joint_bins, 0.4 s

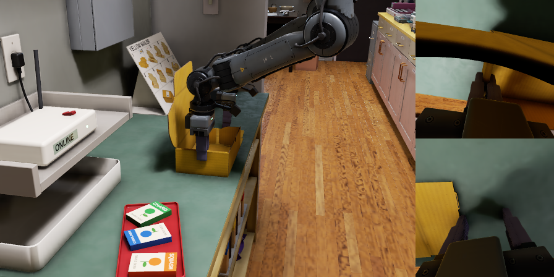R joints -10 -3 13 72 1 -57 -20, 324 -304 814, 7 -1 -100, 11 -99 2, 61. L joints -10 -2 -22 78 15 -69 7, 319 112 861, 0 0 -100, 0 -100 0, 9. Torso joints 718. Base. Camera 62 1232 1350, 20 -91 -36, -98 -21 0

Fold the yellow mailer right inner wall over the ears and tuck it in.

112 112 150 144 116 161 141 168 128 128 128 128 128 128 128 16 128 128 128 128
